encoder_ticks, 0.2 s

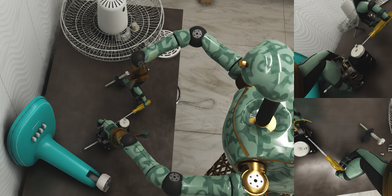R joints 103 40 62 73 119 75 -107, 423 -170 52, -47 60 -65, 46 -46 -76, 12, tips 12 26 104, 17 50 106, 3 51 106. L joints 92 10 73 62 92 29 -172, 531 -36 49, 13 -11 -99, -68 72 -17, 71, tips 4 1 103, 19 -84 106, 4 -81 105. Torso joints 568. Camera 373 714 1615, 2 -50 -86, -100 -9 3
3224,2498,2755,2875,3405,2898,836,12,12,26,104,17,50,106,3,51,106,3091,2166,2875,2754,3092,2380,95,71,4,1,103,19,-84,106,4,-81,105,568

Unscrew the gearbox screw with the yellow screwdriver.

3328,2500,2681,3080,3231,2815,1047,0,15,38,101,17,42,103,3,48,105,3083,2166,2875,2753,3091,2372,91,56,15,-47,94,17,-54,107,3,-64,104,567
